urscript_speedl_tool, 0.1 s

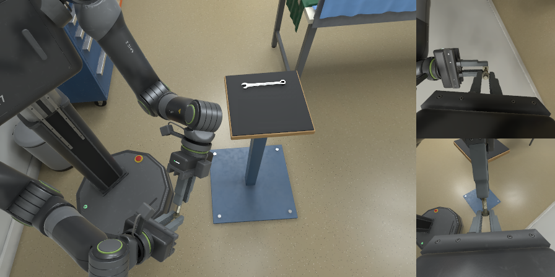R -117 667 174, 42 71 56, 86 -11 -50, 16. L -98 632 213, -30 69 -66, 50 70 51, 16. Camera 824, -5 86 51, 100 5 0

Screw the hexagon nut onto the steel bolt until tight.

speedl(in_tool([0.000, 0.000, 0.000, 0.00, 0.00, 0.00]), a=5) # right
rq_move(254) # right
speedl(in_tool([0.000, 0.000, 0.000, 0.00, 0.00, 0.00]), a=5) # left
rq_move(183) # left
